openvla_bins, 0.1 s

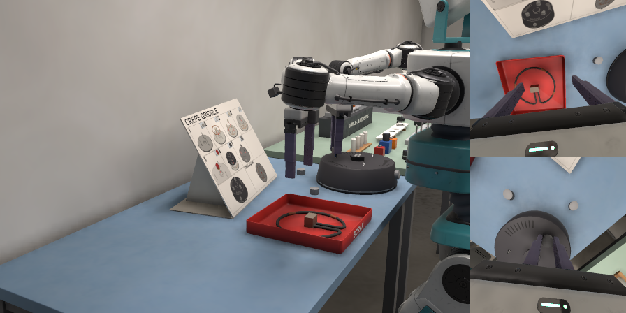R 337 -26 1691, 0 97 25, -8 -24 97, 29. L 173 28 1358, 0 97 25, 45 -22 86, 128. Base. Camera 502, 0 -97 -25

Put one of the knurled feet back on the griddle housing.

128 130 129 128 128 128 0 128 128 128 128 128 128 255 128 128 128
